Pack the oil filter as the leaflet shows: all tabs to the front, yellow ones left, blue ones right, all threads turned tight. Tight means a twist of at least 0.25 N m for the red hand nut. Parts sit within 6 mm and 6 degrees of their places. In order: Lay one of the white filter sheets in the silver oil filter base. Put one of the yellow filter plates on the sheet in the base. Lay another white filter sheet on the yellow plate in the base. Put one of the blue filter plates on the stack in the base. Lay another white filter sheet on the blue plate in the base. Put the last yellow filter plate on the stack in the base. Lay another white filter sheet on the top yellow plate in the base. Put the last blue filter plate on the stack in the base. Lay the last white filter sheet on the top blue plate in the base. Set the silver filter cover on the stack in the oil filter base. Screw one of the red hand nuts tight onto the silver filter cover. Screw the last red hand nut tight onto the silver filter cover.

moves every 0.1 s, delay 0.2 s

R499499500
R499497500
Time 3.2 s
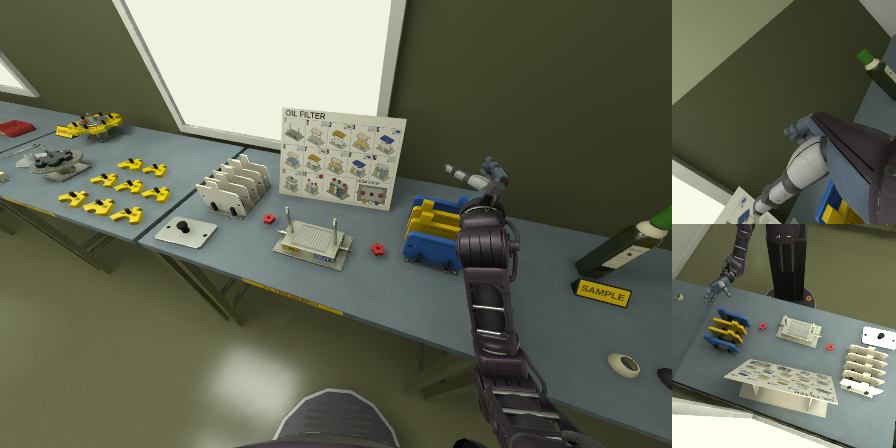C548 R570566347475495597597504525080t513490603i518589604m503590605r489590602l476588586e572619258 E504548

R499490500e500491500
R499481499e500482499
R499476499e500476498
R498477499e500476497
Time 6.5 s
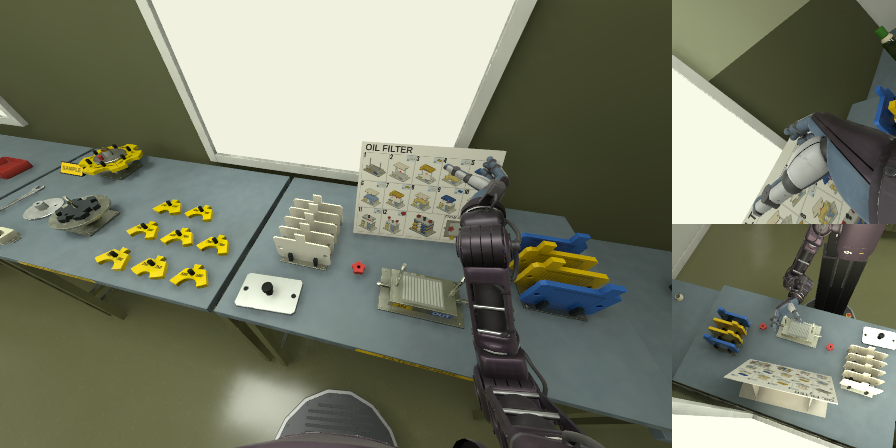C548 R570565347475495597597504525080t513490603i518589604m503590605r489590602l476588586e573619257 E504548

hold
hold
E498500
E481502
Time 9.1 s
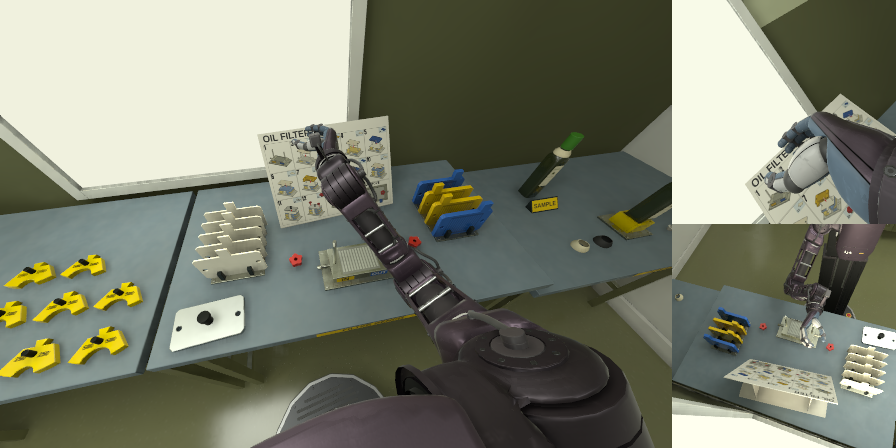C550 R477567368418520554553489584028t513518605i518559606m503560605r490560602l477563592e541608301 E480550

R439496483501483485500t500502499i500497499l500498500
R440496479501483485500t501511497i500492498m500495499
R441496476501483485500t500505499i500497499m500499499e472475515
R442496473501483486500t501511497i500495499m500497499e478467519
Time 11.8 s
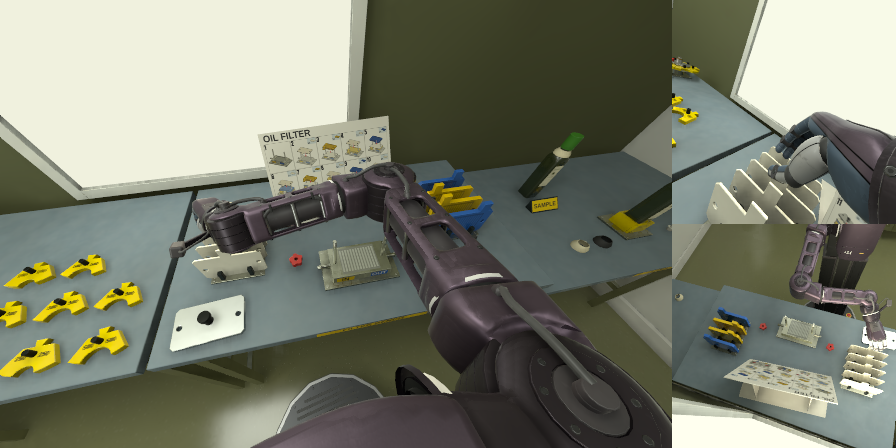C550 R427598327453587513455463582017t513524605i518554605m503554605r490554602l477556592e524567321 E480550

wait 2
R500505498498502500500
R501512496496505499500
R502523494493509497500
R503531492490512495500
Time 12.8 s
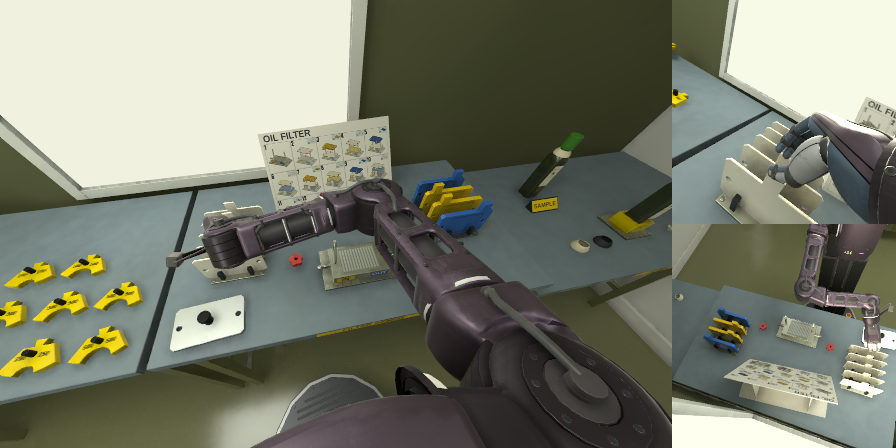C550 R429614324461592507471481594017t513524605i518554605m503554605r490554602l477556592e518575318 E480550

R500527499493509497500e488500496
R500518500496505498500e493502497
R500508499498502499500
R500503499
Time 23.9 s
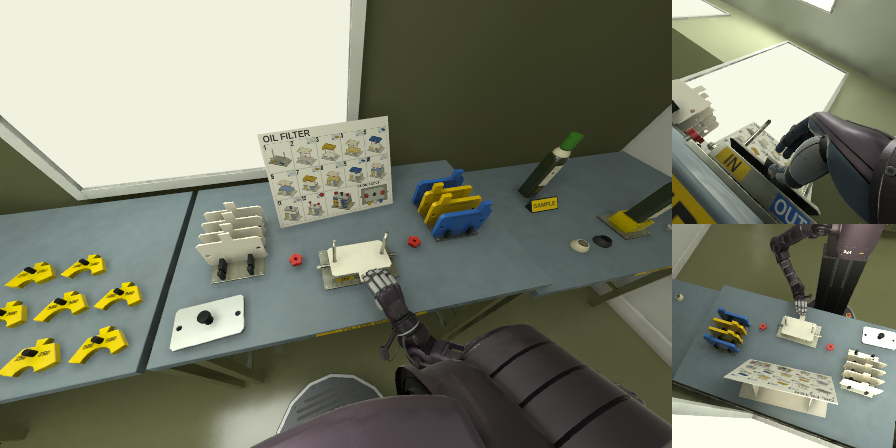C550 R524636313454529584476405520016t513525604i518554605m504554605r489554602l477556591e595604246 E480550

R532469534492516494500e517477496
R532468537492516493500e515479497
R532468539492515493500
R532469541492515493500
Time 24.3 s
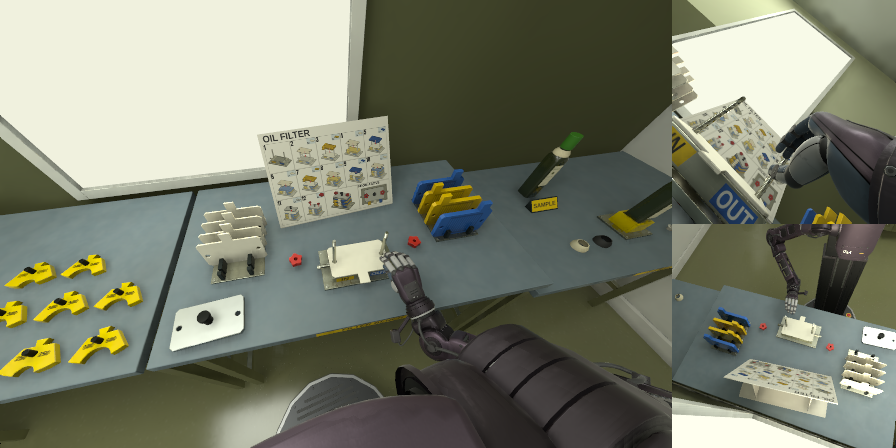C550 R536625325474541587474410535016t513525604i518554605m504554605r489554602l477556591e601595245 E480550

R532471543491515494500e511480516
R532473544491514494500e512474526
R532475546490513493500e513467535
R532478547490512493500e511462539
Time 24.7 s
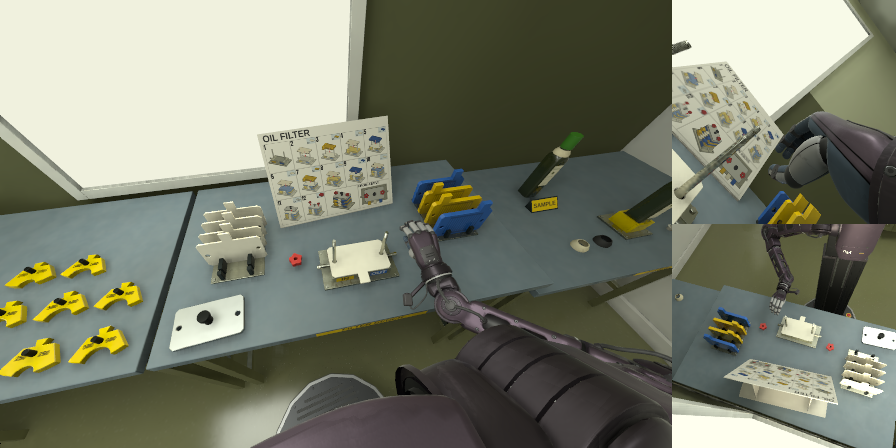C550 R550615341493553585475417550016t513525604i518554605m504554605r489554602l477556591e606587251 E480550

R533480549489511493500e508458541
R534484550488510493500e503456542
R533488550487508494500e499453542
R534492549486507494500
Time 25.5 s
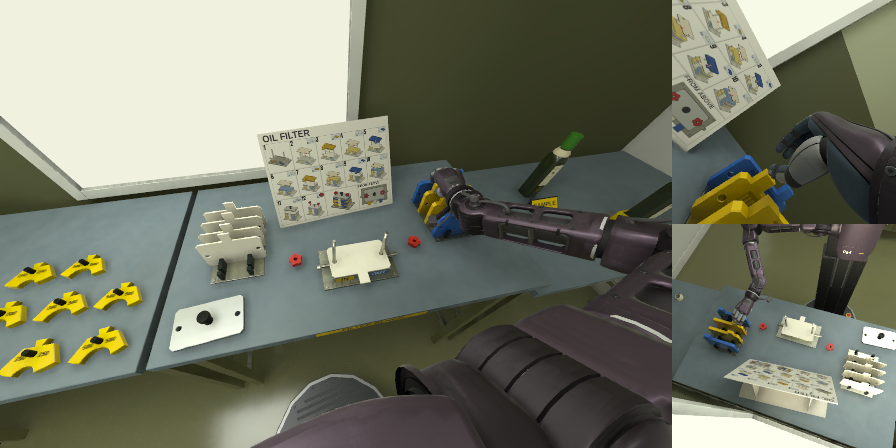C550 R577607376519578559476445580016t513525604i518554605m504554605r489554602l477556591e606552281 E480550

R529507507479502499500
R526506497480502500500
R525504489481502500500
R520503486485503500500
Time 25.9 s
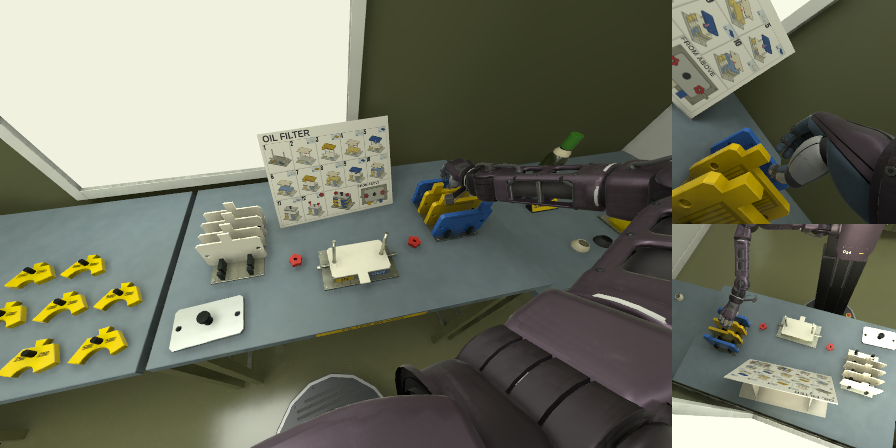C550 R588611379520591535477469592016t513525604i518554605m504554605r489554602l477556591e599538290 E480550

R514500488489503500500
R508500492493502500500
R504500496
hold
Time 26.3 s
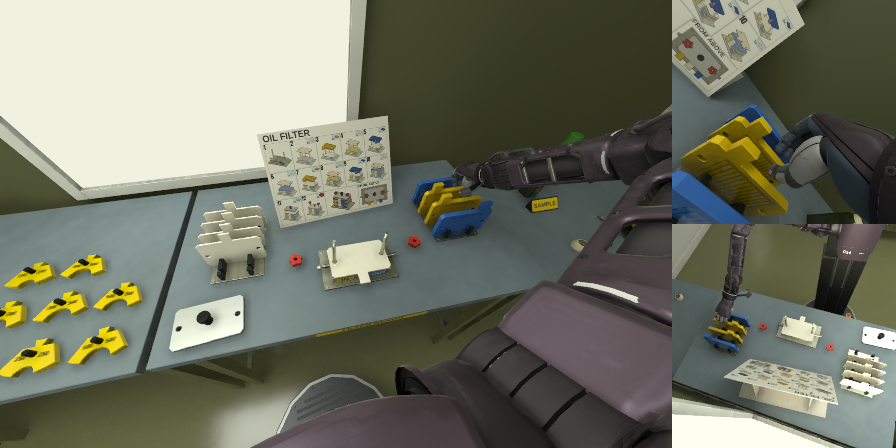C550 R594611375521596520480485597016t513525604i518554605m504554605r489554602l477556591e593529294 E480550

hold
hold
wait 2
R499499498
R499498498
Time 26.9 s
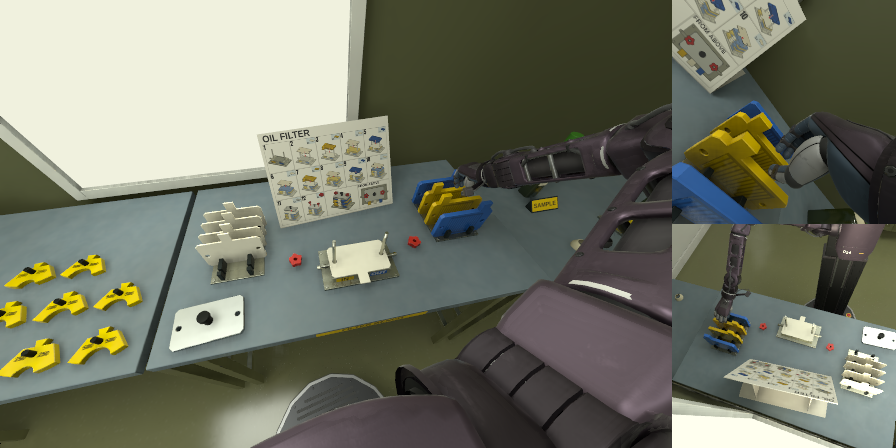C550 R595612375521596519480486597016t513525604i518554605m504554605r489554602l477556591e593528294 E480550

hold
hold
hold
R499508499498500499500t500495500i500505500m500506500r500506500l500505500
R498518499496500499500
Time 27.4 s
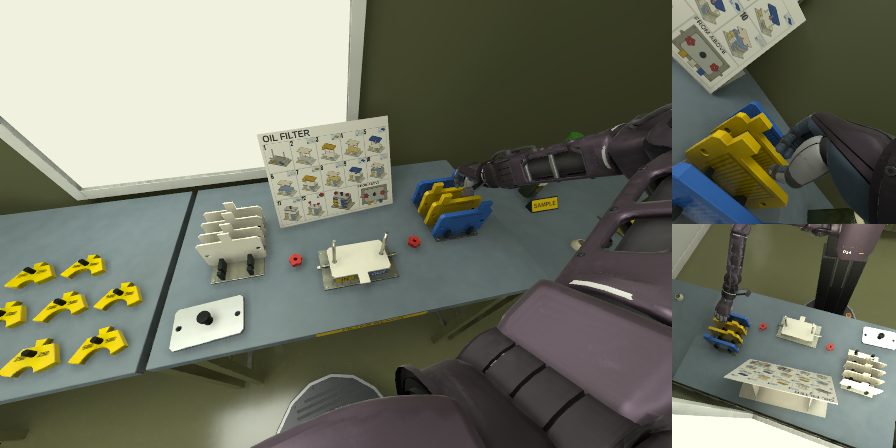C550 R595612374521596518480486597016t513525604i518554605m504554605r489554602l477556591e593528294 E480550

R498529499495499499500t500495500
R499534500495499499500
R499530499495500499500
R499520499
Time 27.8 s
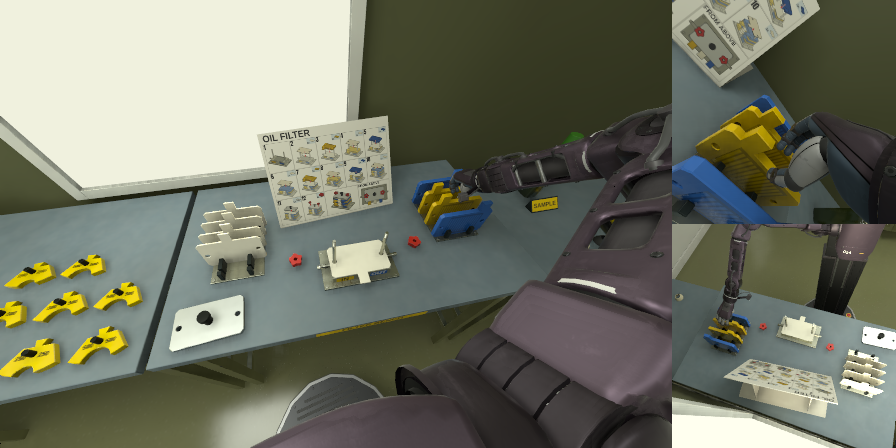C550 R595621374522597513479492597026t513520604i518559605m504559605r489560602l477561591e591534298 E480550

R498508499
hold
hold
hold
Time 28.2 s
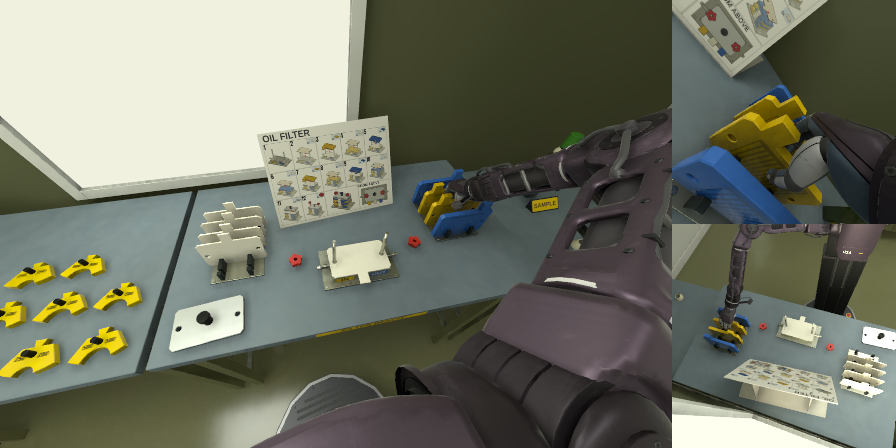C550 R594627374523597510479495598027t513520604i518559605m504559605r489560602l477561591e590537300 E480550

hold
Rt500505500i500496500m500495500r500495500l500495500
hold
Ri500496500r500495500l500495500
Rt500504500i500496500m500495500r500495500l500495500
Rt500503500i500496500m500495500r500495500
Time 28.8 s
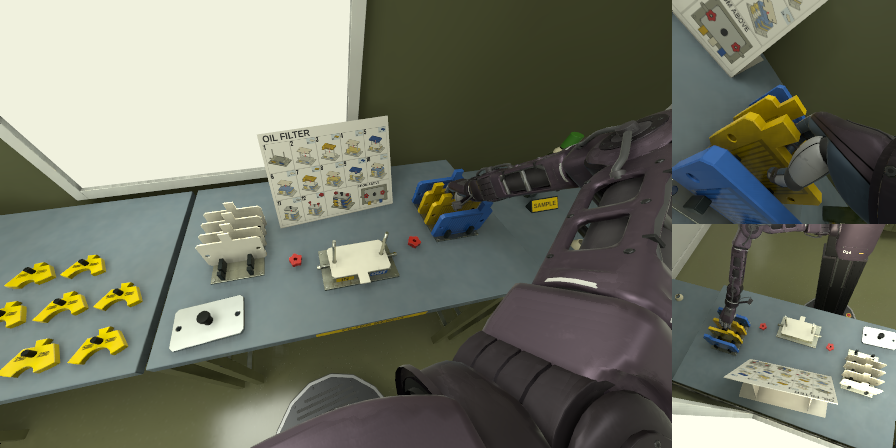C550 R594627374523597510479494598019t513523604i518556605m504555605r489556602l477557591e590537300 E480550

Rt500503500i500496500m500495500r500495500l500496500
Rt500504500i500496500m500495500r500495500l500496500
Rt500499500i500496500m499500500r500495500l500496500
Ri500495500m500501500r501500500l500496500
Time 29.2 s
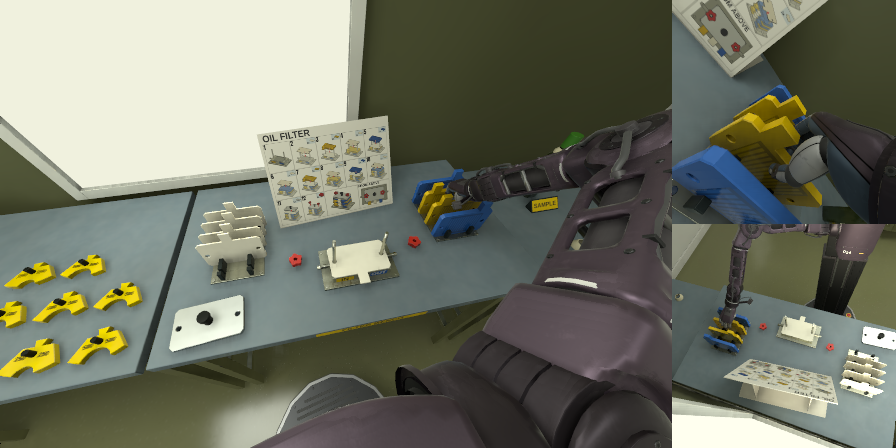C550 R594627374523597510479494598012t513526604i518551605m504551605r489551602l477552591e590537300 E480550

Rt501510498i500497499m500497499r501498499l500496500
R500500499t503527490i499490496m501492497r501496498
Rt505539479i499482491m500488495r500495498
R499497499t506540475i499479489m500488494r500494497
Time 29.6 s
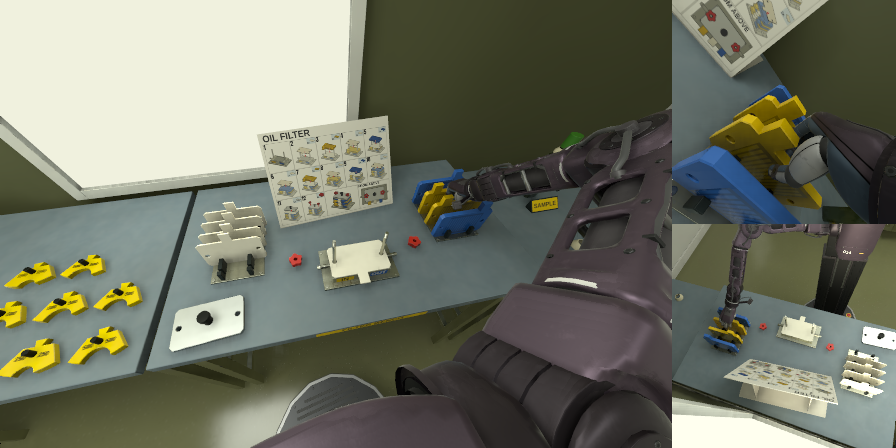C550 R594627374523597510479494598010t513526605i518549606m503550605r490549602l477547591e590537300 E480550

R499492499i500478488m501486493r501493497l500499500
R498483499
R497473499501500500500t506538476
R490467497504500500500
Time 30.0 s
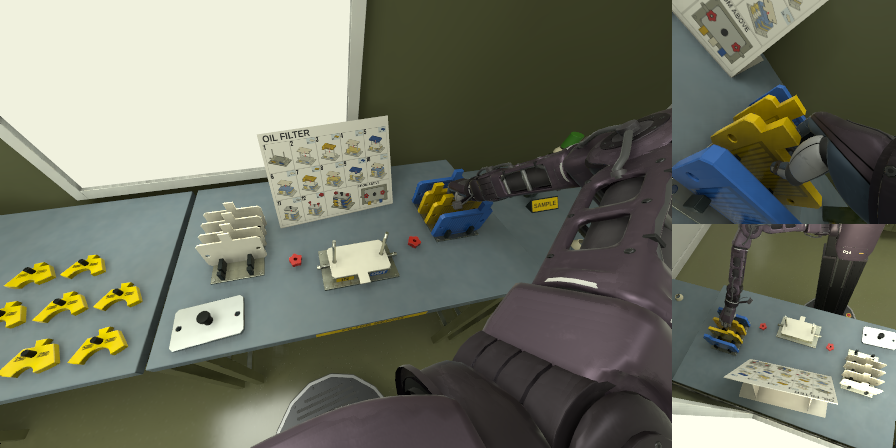C550 R594626374522597510479495598007t513529604i517549605m504550605r489550602l477546591e589535300 E480550

R481466494508500500500
R469470490512500500500e518490475
R458475485516499501500e525505472
R451479482520498501500t502538476i499476488r500496499e529520471
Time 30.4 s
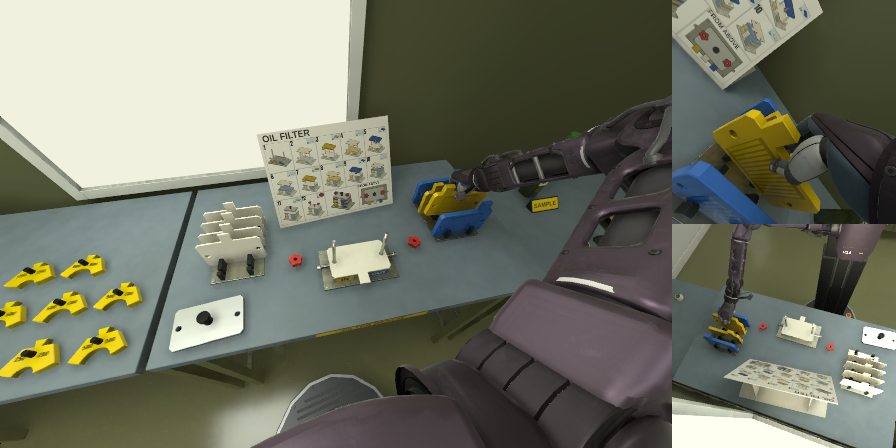C550 R590614373522596517479488597007t516530604i517550605m507549605r490547602l477545591e593528294 E480550

R448482481521497502500e528531474
R449485480521497502500e523540480
R450488479522497503500e518548485
R456490478521498503500e517570479
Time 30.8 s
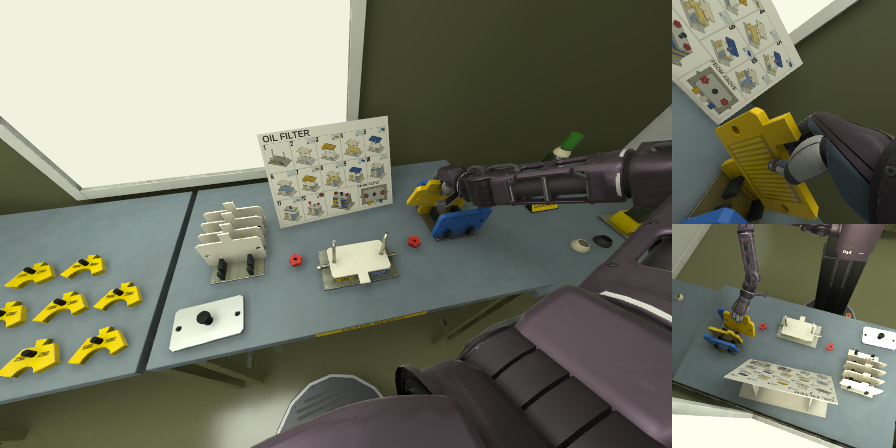C550 R571606367520589541477463590007t516530604i518550605m507549605r490547602l477545591e602538284 E480550

R460493477520498503500t500537477m497486493r500495498e512587473
R462495478520498503500e502589474
R461498476521498503500e491578479
R461500475521498504500m504490495e484570480
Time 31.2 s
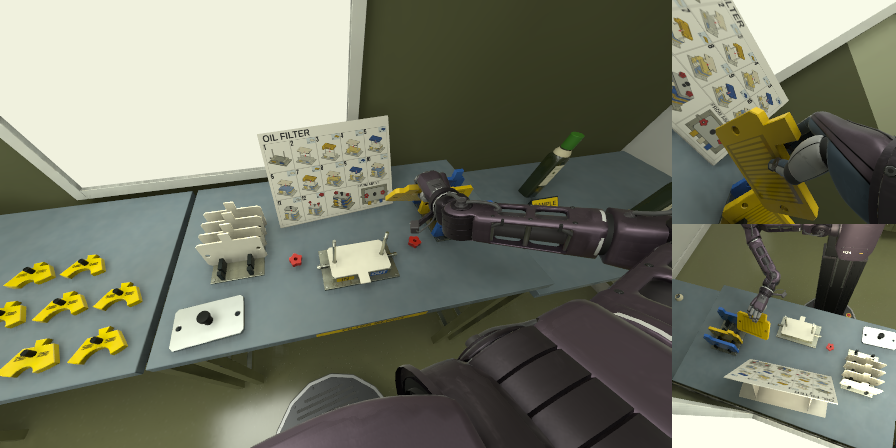C550 R555602360516575565476439576007t516530604i518550605m502548605r490546602l477545591e607567275 E480550

R462501473521498504500e479564478
R465503472522498503500e476558476
R467505471522498503500t499537477i499475487m501488493e474551474
R468507471522498503500e473545474
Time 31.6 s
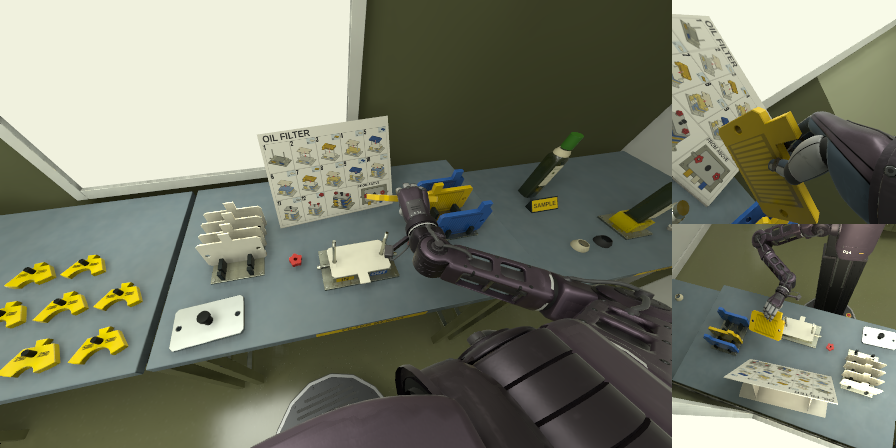C550 R540601351511555583478420556007t516530604i517550605m504548605r489545602l477545591e599593267 E480550

R470508470522498504500e473539475
R472510470522499504500e473532478
R473512469522499504500e474527482
R474513469522499503500e474523484
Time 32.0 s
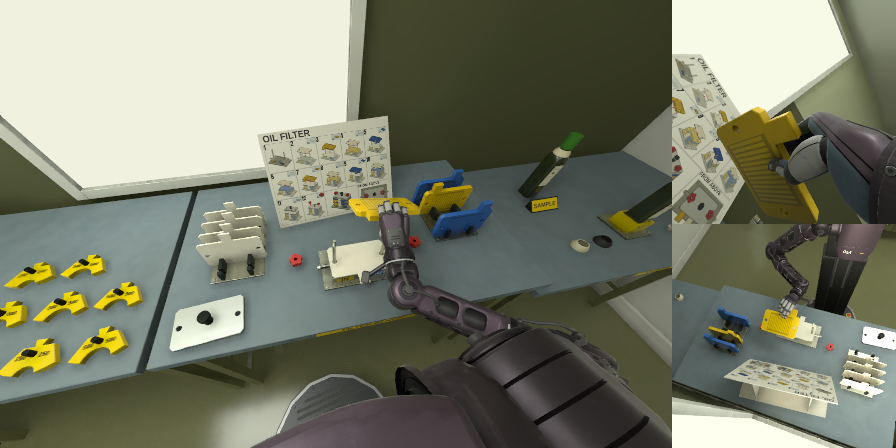C550 R529603340507529595482406530007t516530604i517550605m505548605r489545602l477545591e588609258 E480550

R477514469521498503500t497537477m499487493e473523481
R480513472519498503500e472521479
R485511478515499502500e477516483
R490507486510500501500e484509490
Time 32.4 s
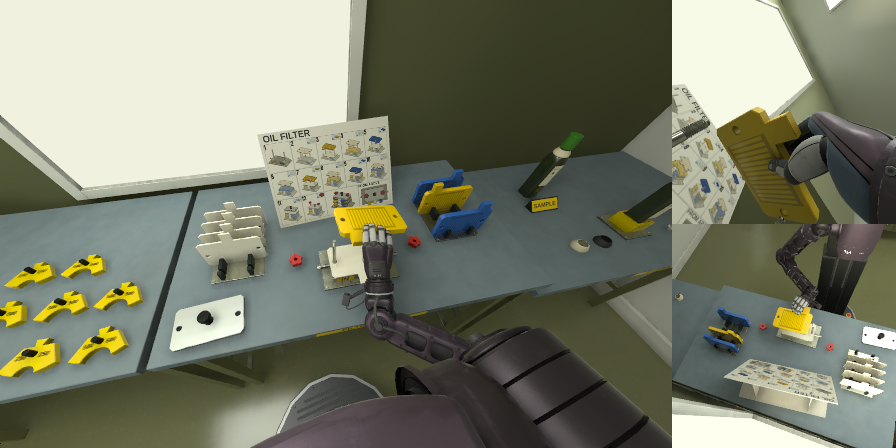C550 R519608328505502600486401502007t516530604i517550605m505548605r489545602l477545591e578618250 E480550

R495504493
hold
R499500500
hold
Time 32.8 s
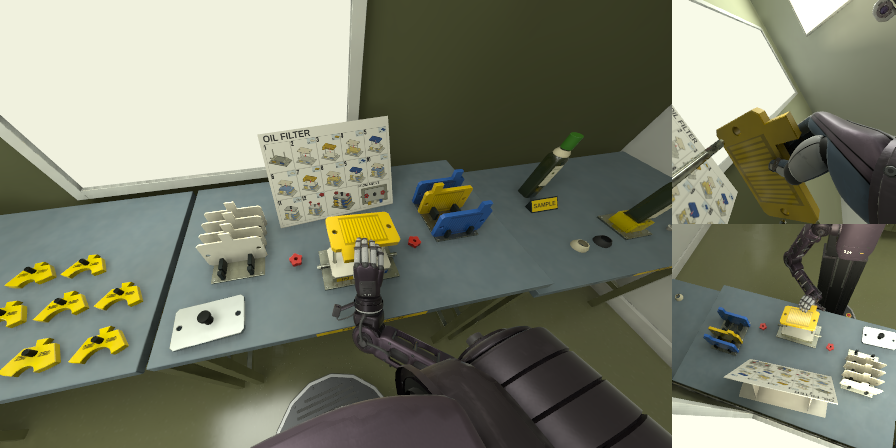C550 R516610323505490599488401491007t515530604i517550605m504548605r489546602l477545591e573621248 E480550

R499499500501500500500
Rt496537477
hold
Rr501495498
Rt498537477
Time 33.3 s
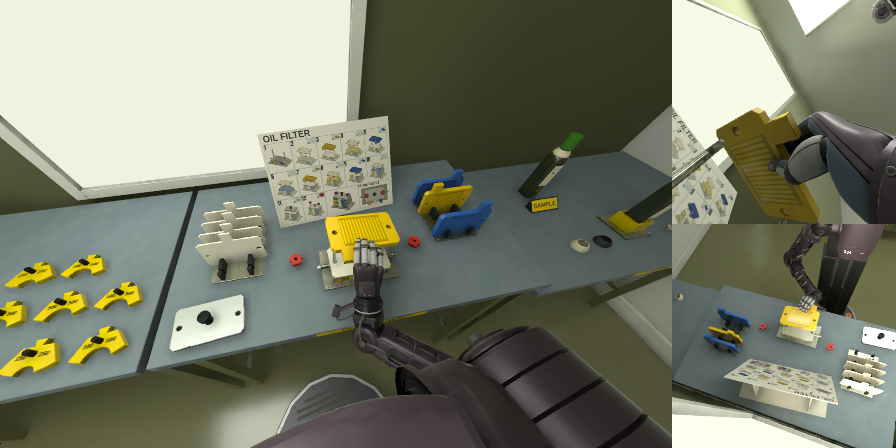C550 R516610323505490599488401491007t515530604i517550605m504548605r489546602l477545591e573621248 E480550

hold
Rr501493497
hold
hold
hold
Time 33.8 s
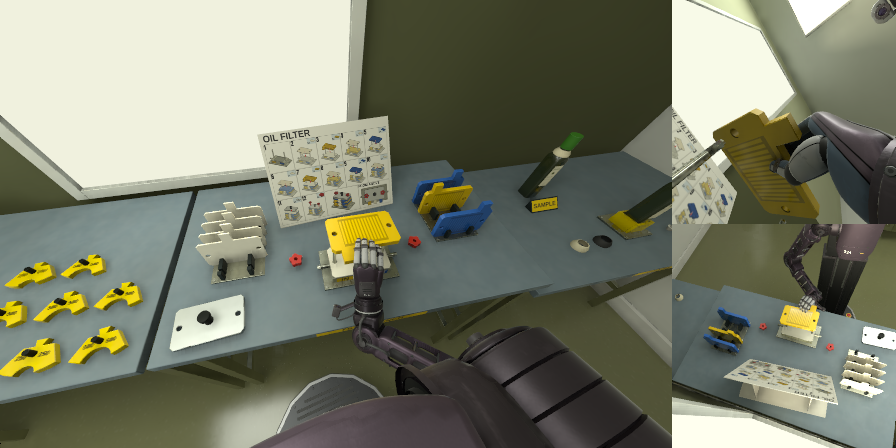C550 R516610323505490599488401490007t514530604i517550605m504549605r489547602l477545591e573621248 E480550

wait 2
R498502500501501499500
R498505499501502498500e494503494
R498509499e492505491
R498511499500501498500e491505490
R498510500500501498500e493504493
R499509501499501499500e493503493
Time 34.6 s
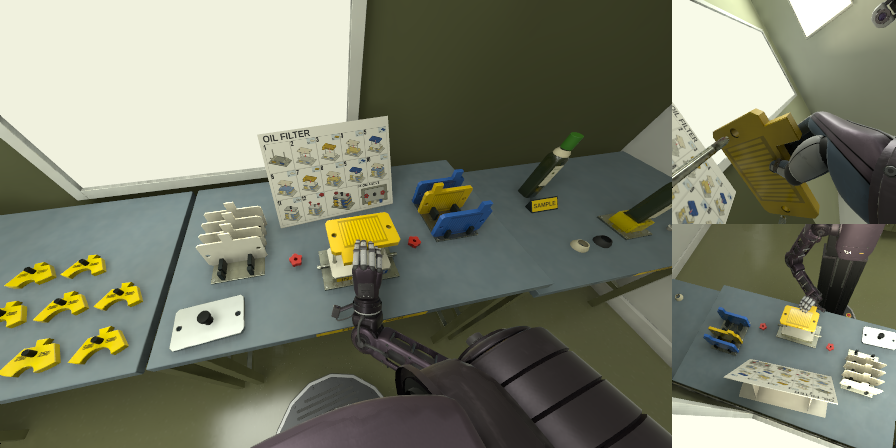C550 R516612323506489599486401490007t514530604i517550605m504549605r489547602l477545591e571622245 E480550

R499507501e494502494
R499506500499500500500e495502494
Re497501496
R499502500
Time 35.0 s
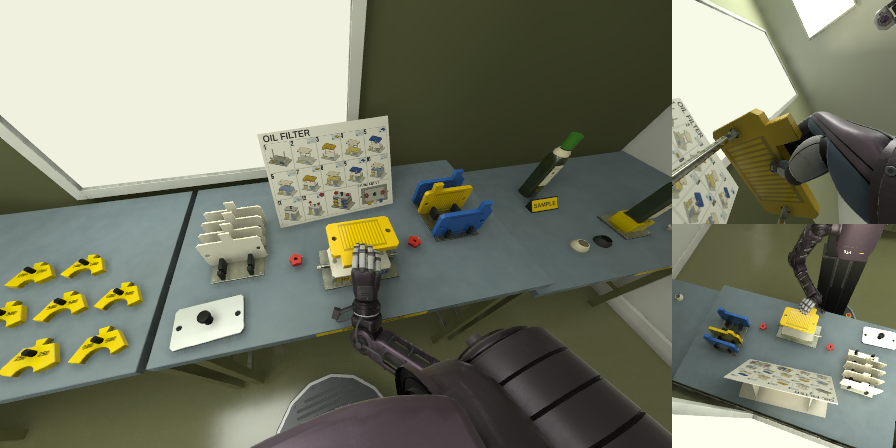C550 R516616323507490599485402491007t514530604i517550605m504549605r489547602l477545591e568623243 E480550

hold
hold
hold
hold
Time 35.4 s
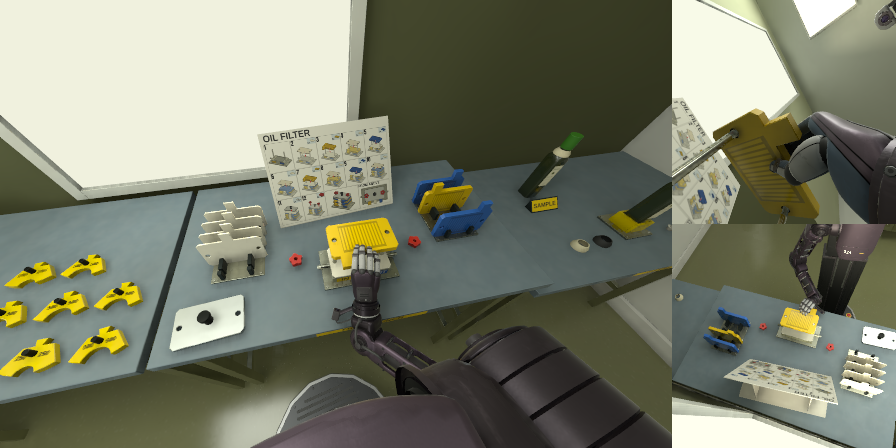C550 R516617323507491599485402492007t514530604i517550605m504549605r489547602l477545591e568624242 E480550

R499502500497500499500
R499506500493500498500
R499511499489500497500
R499514499486500497500
R499516499484500497500
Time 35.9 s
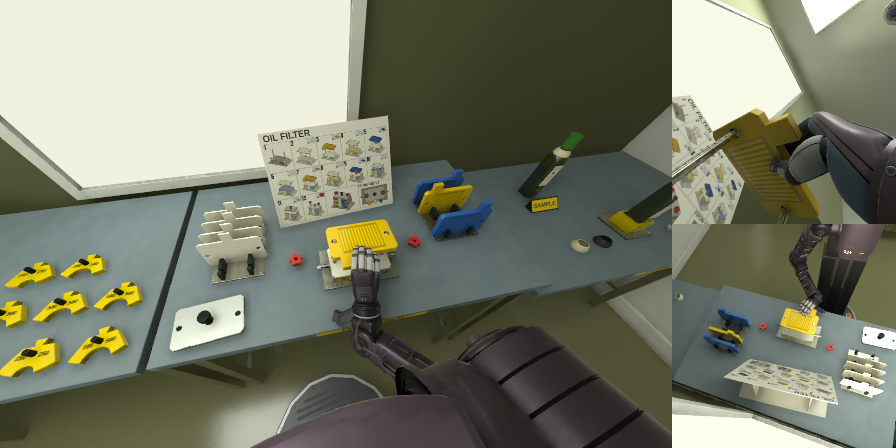C550 R515619323507498600483401500007t514530604i517550605m504549605r489547602l477545591e568623240 E480550

R499515500484500497500
R499516500484500497500
R499517500484500496500
R499516500486500497500
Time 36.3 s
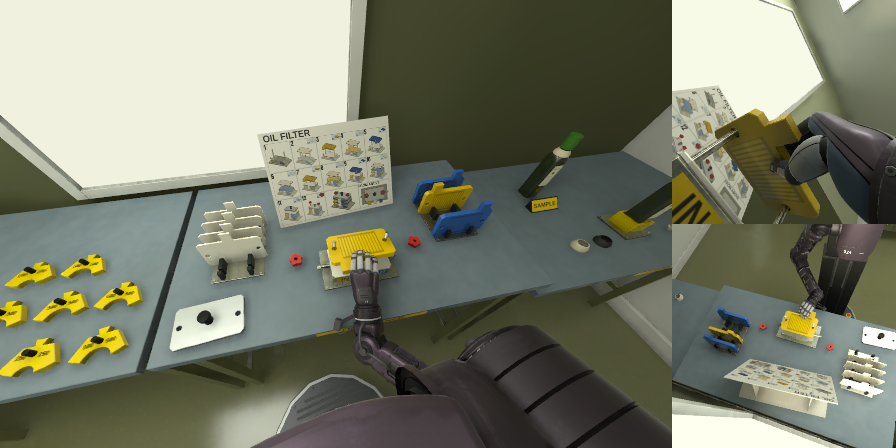C550 R516626323507519598479404521007t514529604i517550605m504548605r489547602l477545591e569622236 E480550

R499515500487500497500
R499513500489500498500
R499511500491500498500
hold
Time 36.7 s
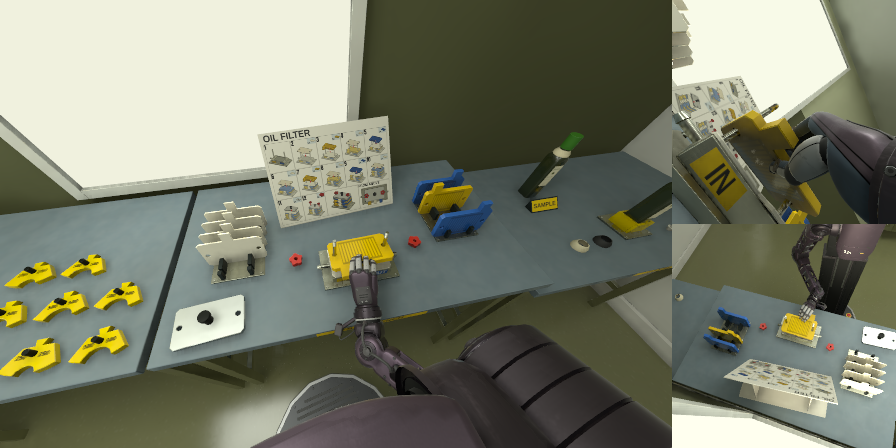C550 R516632323509535593476410536008t514528604i517549605m504548605r490545601l477545591e569622232 E480550

R499504499
R499503499
hold
hold
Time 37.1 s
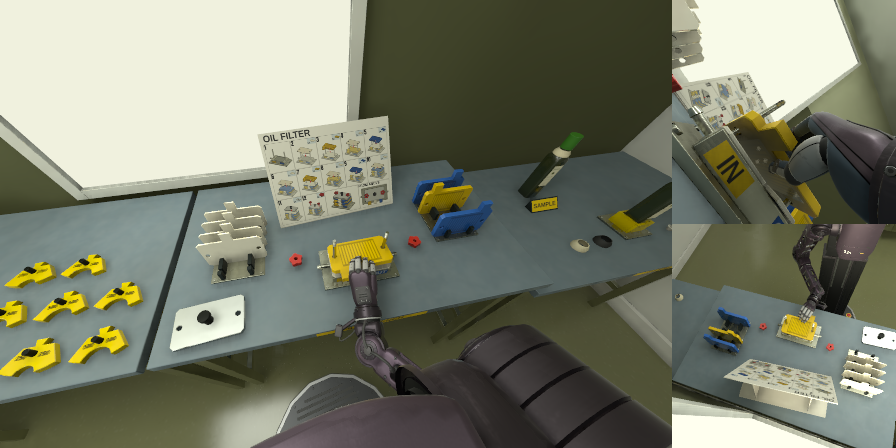C550 R516634323509538592475411539008t514528604i517549605m504548604r490544601l477545591e568622231 E480550

Rt497522491i500487495m500493497r500498499
Rt499500500i500499500m500499500r500501500
Rt500498500i500502500m500502500r500502500l500502500
Rt499497499i499505500m500505500r500505500l500505500
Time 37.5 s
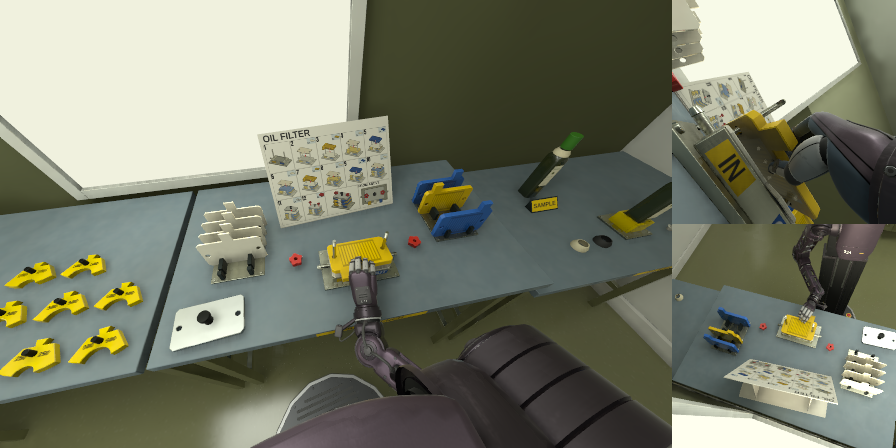C550 R516634323509539592475411540009t515526605i518549605m504547604r490544601l477545591e568622231 E480550

R499500499t498494499i500509500m500510500r500509500l500509500
R500500500499500500500t498495499i500509500m500508501r500509501l500509500
Rt497497500i500504501r500509501l500508500
Rt497499500m499502501l499506500
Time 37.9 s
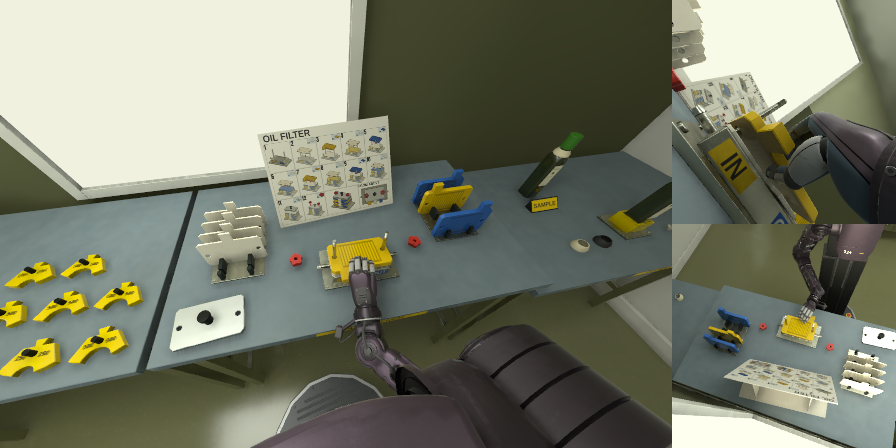C550 R516634323509539592475412540023t514520604i517557605m504555605r490552601l478553591e568622231 E480550

R499500499i500498500
Rt498500500
R499500498t498501500
R500500496
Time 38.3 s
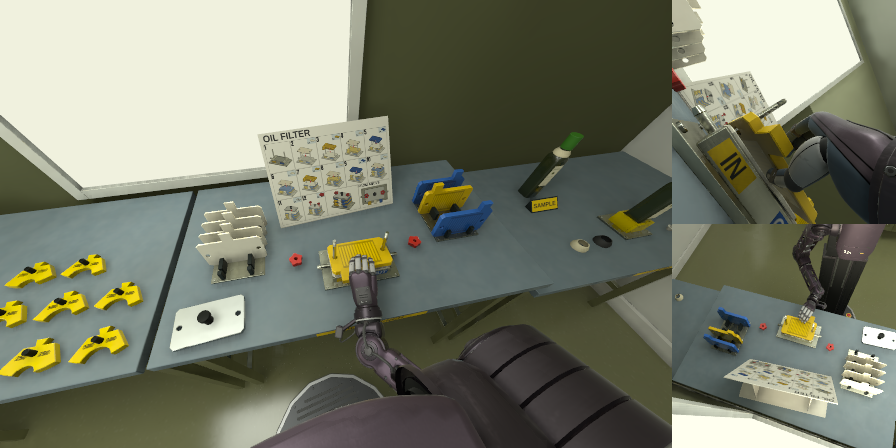C550 R516634323509540591475412541024t513520604i517557605m503557605r490557602l477559591e568622231 E480550

R501501491501500500500
R502502485t499502500e504495489
R502501478501500500500
R502498473500499500500
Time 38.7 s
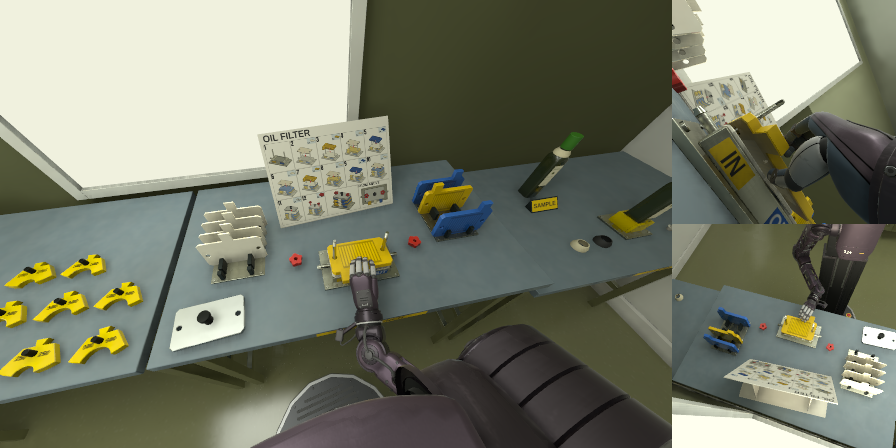C550 R516635320509539592475412540023t511521604i517557605m503557606r490557602l477559591e569621229 E480550

R497494476499496502500t501500500
R489489484497493504500
R478485496494489506500
R470483507492486508500t501500500
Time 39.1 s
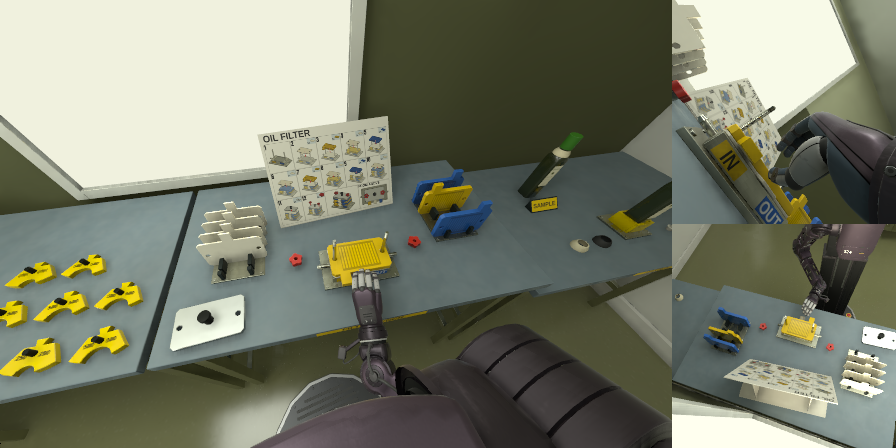C550 R515633311503541591476412540022t512522604i517557605m503557606r490557602l477559591e573617224 E480550

R466481513491484509500
R465481514491483510500
R465481513492482510500
R466482511492482510500
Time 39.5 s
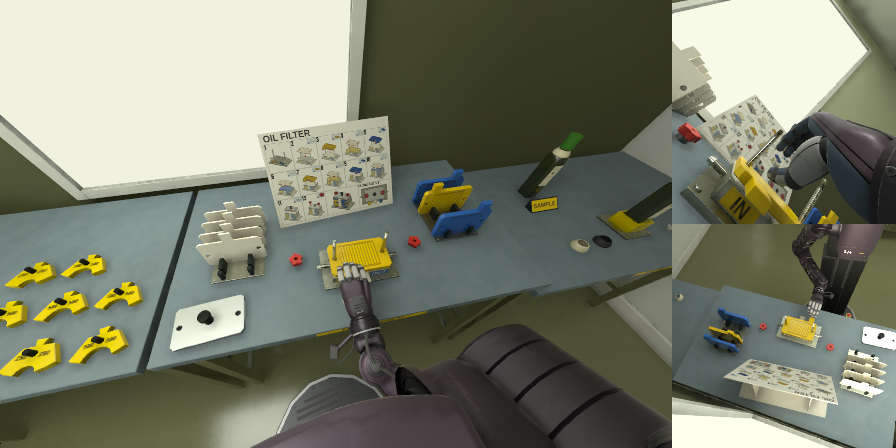C550 R503626314481550584477414546022t512522605i517557605m503557606r490557602l477559591e571619227 E480550

R465482509492482510500
R464484507491482510500
R461487506490485508500
R455490505487488506500e490505555
